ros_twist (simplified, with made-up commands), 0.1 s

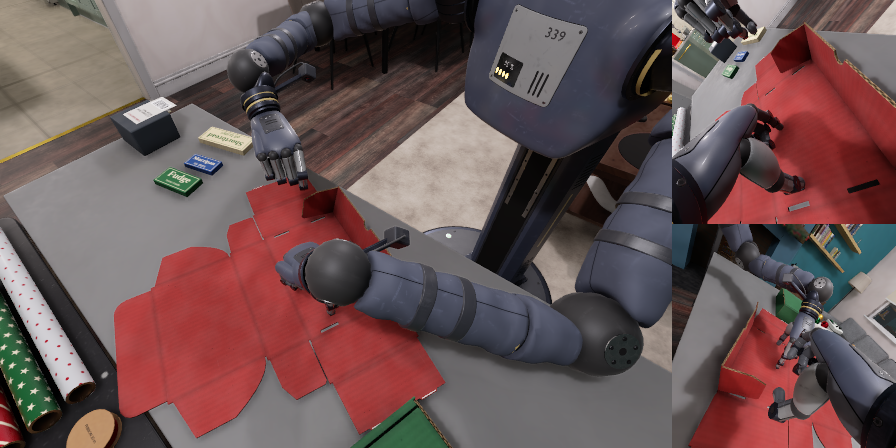R 503 -107 109, -1 32 -95, 11 94 32, 29, tips 16 16 108, 16 76 108, 6 44 75, -10 40 66, -21 39 59. L 552 46 16, 2 0 -100, -5 100 0, 54, tips 15 0 124, 15 -94 126, 6 -43 75, -10 -40 66, -21 -39 60. Base. Camera 644 337 526, -28 -59 -75, -88 47 -5

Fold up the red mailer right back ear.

right_twist: {linear: {x: 0.141, y: -0.096, z: -0.059}, angular: {x: -0.20, y: -0.09, z: 0.01}}
right_gripper: {position: 0.027}
right_thumb: {thumb_x: 0.000, thumb_y: 0.000, thumb_z: 0.000}
right_index: {index_x: 0.000, index_y: 0.000, index_z: 0.000}
right_middle: {middle_x: 0.000, middle_y: 0.000, middle_z: 0.000}
right_ring: {ring_x: 0.000, ring_y: 0.000, ring_z: 0.000}
right_little: {little_x: 0.000, little_y: 0.000, little_z: 0.000}
left_twist: {linear: {x: 0.000, y: 0.000, z: 0.000}, angular: {x: 0.00, y: 0.00, z: 0.00}}
left_gripper: {position: 0.039}
left_thumb: {thumb_x: 0.007, thumb_y: -0.010, thumb_z: 0.000}
left_index: {index_x: -0.005, index_y: 0.011, index_z: -0.002}
left_middle: {middle_x: 0.000, middle_y: 0.000, middle_z: 0.000}
left_ring: {ring_x: 0.000, ring_y: 0.000, ring_z: 0.000}
left_little: {little_x: 0.000, little_y: 0.000, little_z: 0.000}
cmd_vel: {linear: {x: 0.000, y: 0.000}, angular: {z: 0.00}}
